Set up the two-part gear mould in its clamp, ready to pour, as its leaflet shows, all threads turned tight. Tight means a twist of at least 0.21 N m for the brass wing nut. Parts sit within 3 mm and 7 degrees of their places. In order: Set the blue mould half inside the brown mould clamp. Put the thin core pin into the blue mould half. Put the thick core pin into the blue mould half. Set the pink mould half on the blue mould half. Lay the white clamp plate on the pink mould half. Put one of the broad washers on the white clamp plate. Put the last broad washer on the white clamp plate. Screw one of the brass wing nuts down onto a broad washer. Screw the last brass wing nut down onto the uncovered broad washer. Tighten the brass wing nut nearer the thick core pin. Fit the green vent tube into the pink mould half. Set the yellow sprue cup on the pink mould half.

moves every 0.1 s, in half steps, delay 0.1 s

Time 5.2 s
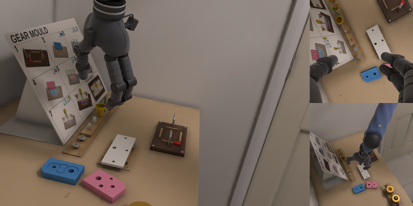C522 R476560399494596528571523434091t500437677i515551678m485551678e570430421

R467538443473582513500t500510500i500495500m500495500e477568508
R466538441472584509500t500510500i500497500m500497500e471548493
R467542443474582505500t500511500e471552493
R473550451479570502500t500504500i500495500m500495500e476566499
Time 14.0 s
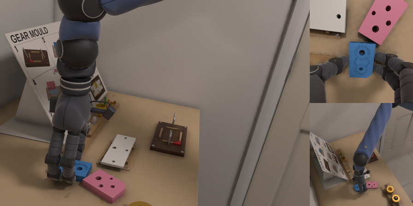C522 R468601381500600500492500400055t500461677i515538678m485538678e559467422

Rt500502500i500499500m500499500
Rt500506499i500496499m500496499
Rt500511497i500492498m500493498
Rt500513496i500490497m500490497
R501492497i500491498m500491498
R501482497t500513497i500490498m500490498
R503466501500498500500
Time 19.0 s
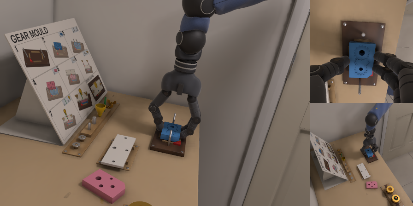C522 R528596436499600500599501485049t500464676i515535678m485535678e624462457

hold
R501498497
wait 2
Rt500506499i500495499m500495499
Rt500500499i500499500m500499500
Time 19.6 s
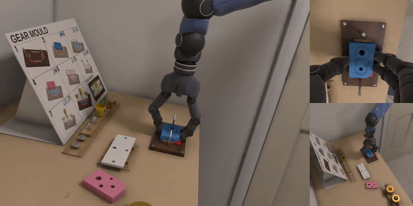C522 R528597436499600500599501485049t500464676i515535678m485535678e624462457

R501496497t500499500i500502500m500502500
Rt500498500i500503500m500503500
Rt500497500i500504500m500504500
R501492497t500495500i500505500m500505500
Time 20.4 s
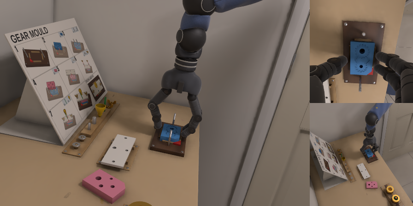C522 R527594436499600500599501485062t500457676i515541678m485541678e625461457

R463478491
R437480488
R411482482501502497500e413494473
R396482477e394490462
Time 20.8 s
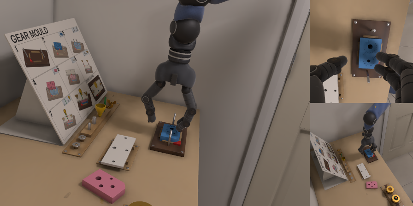C522 R520589434499600500599501485062t500457676i515541678m485541678e618459455

R388484475
R388484475502502499500
R389486477
R389486477502502499500
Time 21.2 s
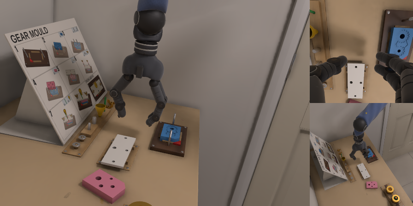C522 R497587430501600500599499484062t500457676i515541678m485541678e596457446

R392490478
R401494476
R427504483503500501500
R455512489
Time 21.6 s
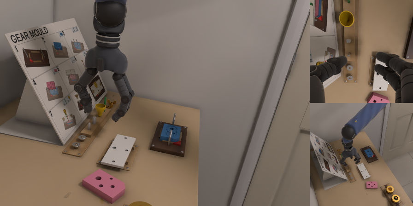C522 R474585426503600500599497483062t500457676i515541678m485541678e575459434

R482510495
R496500498
R502496499
hold
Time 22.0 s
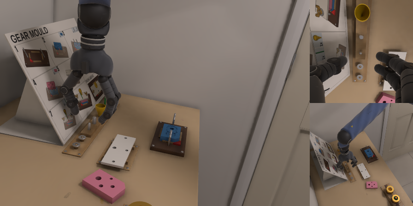C522 R468588424503600501599498483062t500457676i515541678m485541678e569461430

Rt500504500i500496500m500496500
R501502497t500512500i500488500m500488500
R501508497t500512500i500488500m500488500
R500510500t500512500i500488500m500488500
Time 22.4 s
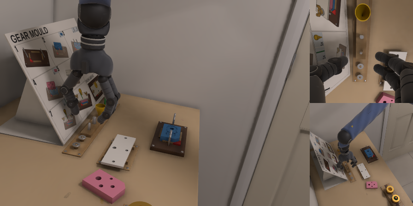C522 R468588424502600501599498483054t500461677i515537678m485537678e569462430

R500510500t500512500i500488500m500488500
R501512497t500502500i500499500m500499500
R501518497502502499500t500506498i500495498m500495498
R501526497t500503500i500496500m500496500
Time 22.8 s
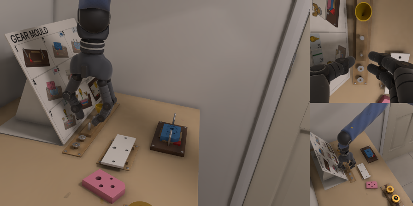C522 R468591425502600501599498483027t500475677i515524678m485524678e568464430

R501530497500500500500i500496500m500496500e483520489
R501518497t500503501i500497501m500497501e487514492
Rt500504499i500497499m500497499
R501496497t500512496i500491497m500491497
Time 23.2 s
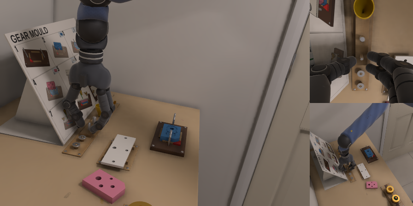C522 R468597425503600501598497482020t500478676i515521678m485521678e566466429

Rt500502499i500498499m500498499
R501498497t500500501i500500501m500500501
Rt500499502i500499502m500500502
Rm500498501
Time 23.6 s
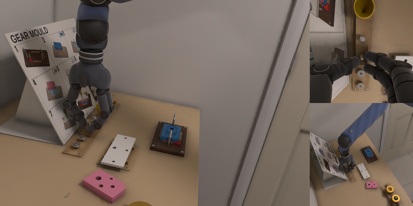C522 R468597425503600501598498482011t500484675i515517677m485517677e567466429

Rt500503501i500496501m500496501
Rt500504500i500495500m500495500
Rt500504500i500495500m500495500
Rt500505500i500494500m500494500
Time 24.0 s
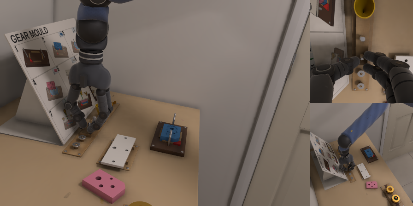C522 R468597425503600501598498483006t500486676i515514678m485514678e567466429

Rt500501500i500499500m500495500
Ri500498499m500499500
Rt500503498i500496497m500499498
R501494497i500496498m500500499
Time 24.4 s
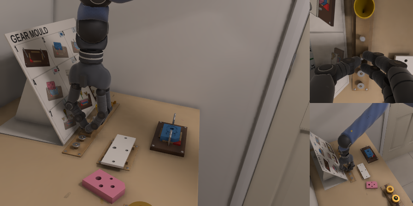C522 R468597425503600501598498482000t500488677i515512679m485508678e567466429

R501482497t500504498i500495498m500499499
R503470498t500504499i500495499m500499500
R506464498
R515466497t500503499
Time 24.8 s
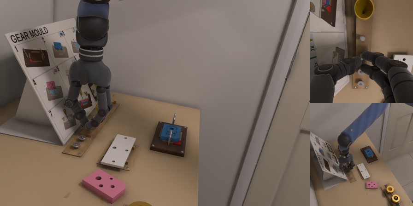C522 R468594425503600502598498483000t500489676i515511678m485508677e567465429

R539466498500498500500
R566464502500496500500
R591468505500496500500
R608476504499494498500
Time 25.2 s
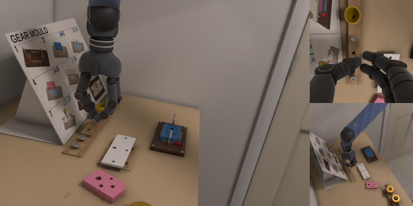C522 R475587425502600502599498484000t500489676i515511679m485507677e576459435

R614482506499494498500
R613486505499494498500e589484545
R613488505499494498500
R612490503499494498500
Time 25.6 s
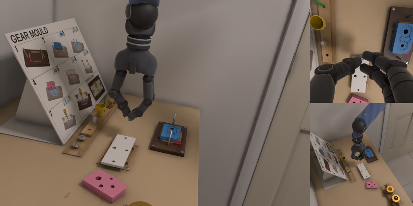C522 R499583427502600502599498488000t500489676i515511679m485507677e596455446

R609498505499494498500
R600508506
R572522503499496498500
R540530500e523514509
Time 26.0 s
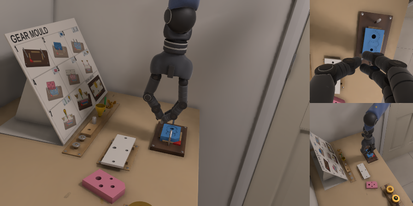C522 R521583429502600502600499492000t500489676i515511679m485507677e617454454

R515524497e501508502
R502512496e496510501
R501504497
R501500497
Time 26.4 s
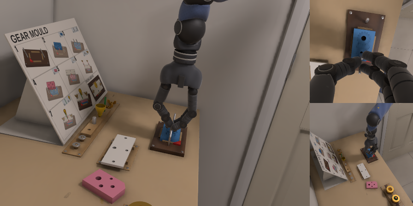C522 R526589429502600502600498493000t500489676i515511679m485507677e619456455

hold
R501498497
hold
hold
R501504497502500496500
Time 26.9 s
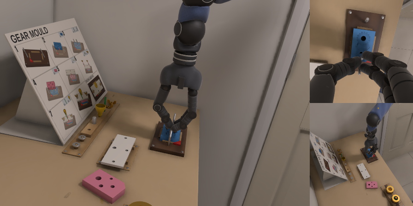C522 R527589429502600501600498493000t500489676i515511679m485507677e620457455

R501510497504500495500
R501512497
R501510497
R502508499
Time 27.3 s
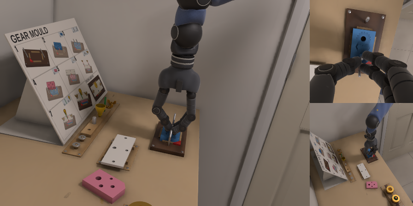C522 R527591429505600503600496493000t500489676i515511679m485507677e617457455

R501508497
R501504497
hold
hold
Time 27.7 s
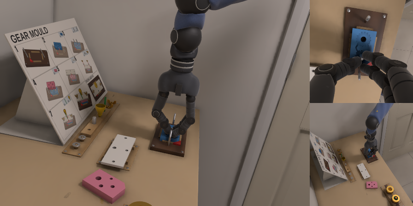C522 R527594429505600503600496493000t500489676i515511679m485507677e616459455

Rt500502499i500496498
Rt500501500i500499500
R501494497t500499500i500501500m500501500
Rt500498500i500502500m500503500
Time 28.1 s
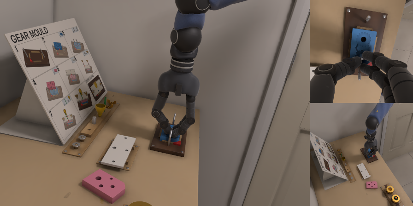C522 R527594429504600503600496493000t500489676i515512679m485507677e616459455

R501496497t500496500i500503500m500504500
Rt500496500i500504500m500505500
Rt500494500i500506500m500508501
Rt500495500i500504499m500507501
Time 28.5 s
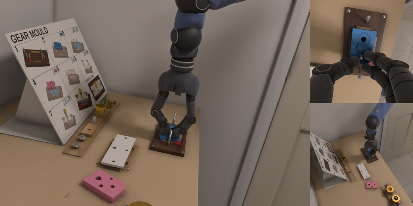C522 R527593429504600503600496493007t500485676i515515679m485512677e616458455

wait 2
Rm500501500
Rm500501500
hold
R501496497
R501492497
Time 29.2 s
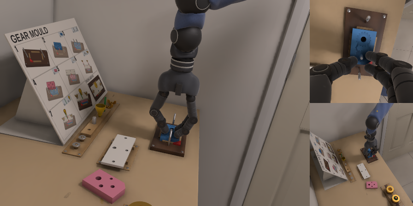C522 R527593429504600503600496493016t500480676i515518678m485518678e616458455

R501478497
R501464497
R501462497
R496466498
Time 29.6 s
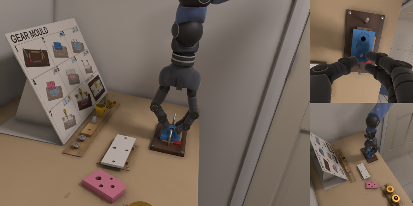C522 R527589429504600503600496493016t500480676i515518678m485518678e617457455

R474470500500502500500
R447472503500504500500e456488484
R418480506500506500500e431492476
R399490506500506500500e415504469
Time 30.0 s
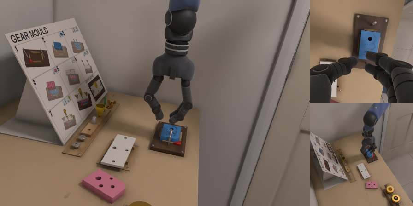C522 R519583430504600503600496491016t500480676i515518678m485518678e614454453

R388500509501508502500e408516465
R387506510499508503500e404520460
R388508511499508503500
R390510510499508503500
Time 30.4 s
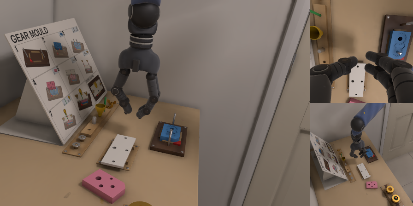C522 R495584432504600501599496486016t500480676i515518678m485518678e595455445

R394510510502508503500
R400514508502506503500
R427518505502504503500
R456522502
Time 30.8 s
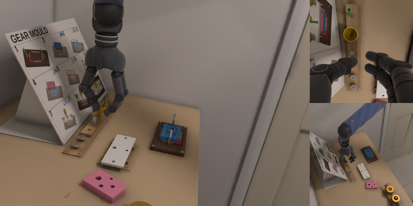C522 R473587435504600501598496481016t500480676i515518678m485518678e575460435

R482512502502502503500
hold
hold
R502498496500500500500
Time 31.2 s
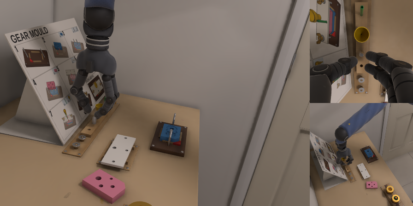C522 R469590435503600501598498479016t500480676i515518678m485518678e570464432

hold
R501498497
hold
hold
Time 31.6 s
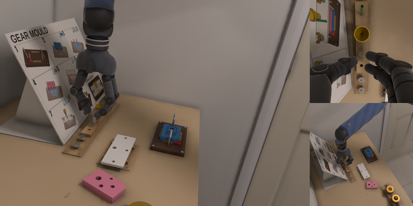C522 R469590435503600501598497480016t500480676i515518678m485518678e570464431

R503496498
R503496498
hold
hold
R501506497t500498500i500502500m500502500
